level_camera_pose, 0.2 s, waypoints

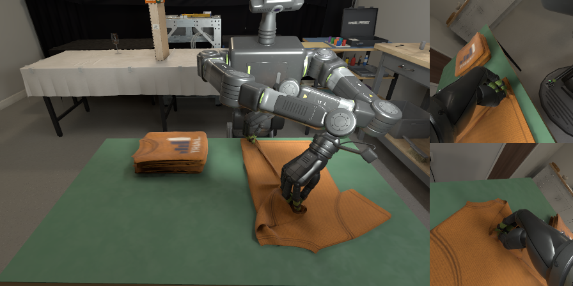R 210 478 499, 0 100 0, -90 0 -43, 0, tips 17 51 120, 26 58 127, 5 55 126, -12 49 122, -28 51 109. L 137 481 848, 0 100 0, 100 0 -3, 0, tips 19 -47 122, 23 -59 126, 4 -51 123, -12 -51 122, -27 -52 109. Base. Camera 510, -1 51 86, 100 2 0
R553619375500600500410500457000t500500500i500500500m500500500r500500500l500500500 L534620462500600500600500497000t500500500i500500500m500500500r500500500l500500500 B500500500

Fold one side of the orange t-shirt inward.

R552621375500600500410500456000t502520489i494477490m500491495 L534621462t500475486i497523490m500504498r500499500
